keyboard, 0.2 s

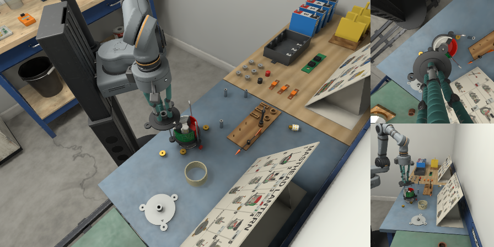R -143 597 517, -1 100 -1, 63 1 77, 25. Base. Camera 1667, -9 78 61, 99 12 0

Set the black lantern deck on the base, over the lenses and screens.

> d34 r1 w25 e3 x6
